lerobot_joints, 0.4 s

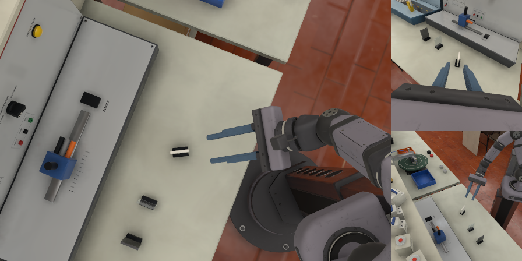R joints 98 18 139 79 55 -150, 232 -329 95, 78 -20 -60, -26 -97 -1, 42. Torso joints 795. Camera 286 -324 970, -3 -7 -100, -92 40 0
{"j1.pos": 98.4, "j2.pos": 17.9, "j3.pos": 138.7, "j4.pos": 78.8, "j5.pos": 54.5, "j6.pos": -150.3, "grip.pos": 33, "t1.pos": 795.0}

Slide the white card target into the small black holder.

{"j1.pos": 96.4, "j2.pos": 17.7, "j3.pos": 138.5, "j4.pos": 80.6, "j5.pos": 53.6, "j6.pos": -149.7, "grip.pos": 33, "t1.pos": 795.0}
